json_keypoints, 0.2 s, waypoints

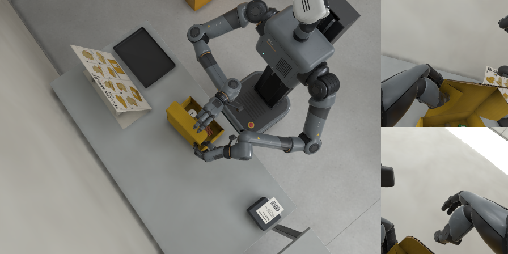R 603 53 350, 87 12 -47, 45 17 88, 54, tips 17 12 124, 27 82 125, 6 82 125, -13 40 67. L 636 90 201, 16 -86 -49, -99 -17 -3, 1, tips 16 -38 123, 24 -56 124, 6 -56 124, -14 -43 56. Base. Camera 792 248 1511, -13 -18 -97, -81 58 0
{"right": {"points": [497.7, 39.3, 406.2, 586.1, 47.0, 317.3, 619.3, 59.6, 382.1], "thumb": [16.6, 11.6, 123.5], "index": [26.7, 81.9, 125.1], "middle": [5.6, 82.0, 124.6], "ring": [-13.1, 40.1, 66.8]}, "left": {"points": [616.4, 193.0, 259.4, 625.7, 88.3, 200.7, 646.1, 91.8, 201.3], "thumb": [16.0, -38.4, 122.5], "index": [24.3, -55.6, 123.6], "middle": [5.6, -55.6, 123.7], "ring": [-13.5, -42.6, 56.2]}, "base": [0.0, 0.0, 0.000]}

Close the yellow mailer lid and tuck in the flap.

{"right": {"points": [516.8, 40.9, 412.5, 601.8, 48.2, 320.3, 637.4, 61.2, 383.7], "thumb": [16.7, 11.3, 123.2], "index": [26.7, 82.1, 125.1], "middle": [5.6, 81.4, 124.0], "ring": [-13.2, 40.2, 67.1]}, "left": {"points": [617.0, 192.9, 257.8, 626.5, 88.3, 199.0, 646.2, 91.7, 199.5], "thumb": [17.0, -56.9, 115.4], "index": [24.3, -45.4, 119.5], "middle": [5.6, -44.6, 118.3], "ring": [-13.4, -41.9, 56.6]}}
